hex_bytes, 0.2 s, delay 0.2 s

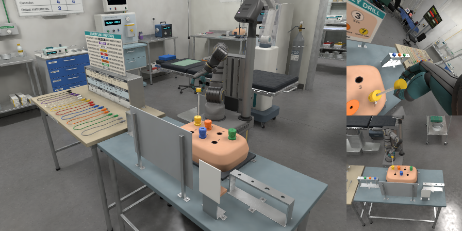R 118 427 1308, 0 100 0, -95 0 31, 23, tips 13 20 105, 20 55 105, 5 56 105. Base. Camera 757, -2 40 92, 100 4 0

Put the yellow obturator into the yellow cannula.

7FC80583B800800800E5F800800800800800800800800800800800800
